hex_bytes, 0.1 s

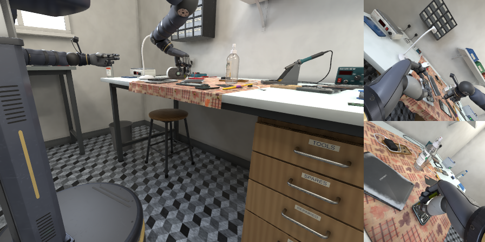R 13 37 1005, 18 98 -5, 97 -18 -16, 6, tips 15 36 125, 24 58 126, 7 55 126, -10 40 65, -21 39 58. L -382 -48 1110, 97 0 -24, -24 0 -97, 35, tips 15 -22 124, 24 -72 125, 6 -72 125, -10 -40 66, -22 -39 59. Base. Camera 856, 0 29 96, 100 0 0

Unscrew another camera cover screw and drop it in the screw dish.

7F67FE801800800800FFF800800800800800800800800800800800800800800800800800800800800800A3C800800800800800800800800800800800800800800800800800800
